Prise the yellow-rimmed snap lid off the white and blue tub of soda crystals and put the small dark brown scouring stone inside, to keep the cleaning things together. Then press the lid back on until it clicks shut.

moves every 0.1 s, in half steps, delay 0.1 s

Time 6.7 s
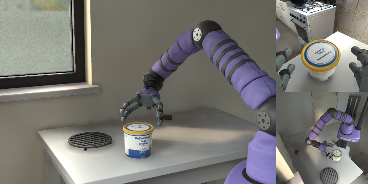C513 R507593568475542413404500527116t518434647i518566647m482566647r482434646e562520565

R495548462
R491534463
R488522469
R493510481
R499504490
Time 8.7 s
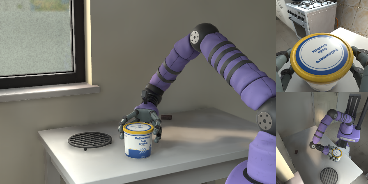C513 R505604559475542413404500527106t518440647i518561647m482561647r482439647e559522565

Rt500502500i500496500m500496500r500505500
Rt500501500i500496500m500496500r500505500
Rt500498500i500496500m500496500r500505500
R500500500i500501500m500496500r500505500
Ri500501500m500496500r500505500
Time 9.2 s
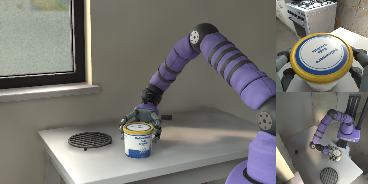C513 R505604559475542413404500527101t518440646i518557647m482556647r482446646e559522565

Rm500495500r500501500
R500498500
Rt500507501i500495501m500496501r500506501
Rt500511501i500488501m500489501r500513501
Rt500515501i500482501m500483500r500519500
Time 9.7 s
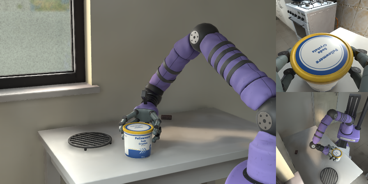C513 R505604559475542413404500527102t518440647i518558647m482553647r482447646e559522565

Rm500482500
Rt500511501i500483501m500482500
hold
hold
hold
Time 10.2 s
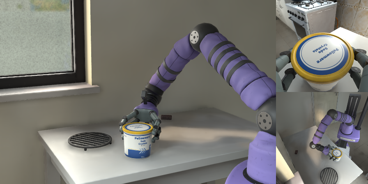C513 R505604559475543413404500527097t518443647i518556647m482553647r482449647e559522565

hold
hold
hold
Rt500514500i500479500m500478499r500521499
Rt500523499i500467498m500466496r500533496
